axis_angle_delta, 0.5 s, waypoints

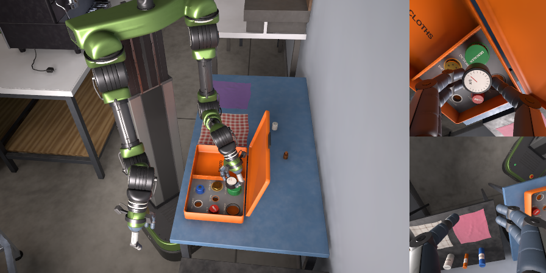R 562 -420 281, 0 0 -100, -57 82 0, 66, tips 0 -42 145, 12 41 147, -12 40 146. L 479 45 112, -3 -3 -100, 100 9 -3, 45, tips 0 31 145, 12 -31 146, -12 -31 147. Base. Camera 1193 -591 1334, -58 41 -70, 61 79 -5

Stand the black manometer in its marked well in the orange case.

right position: 0.0 0.0 0.0; rotation: 0.96 -0.29 0.04 0.1; gripper: 6.5; thumb: 0.0 0.0 0.0; index: 0.0 0.0 0.0; middle: 0.0 0.0 0.0
left position: 6.7 -5.4 -5.4; rotation: 0.19 -0.16 -0.97 10.8; gripper: 3.0; thumb: 0.0 -1.6 -0.4; index: 0.0 1.2 -0.3; middle: 0.0 1.3 -0.3
base: 0.0 0.0 -0.1
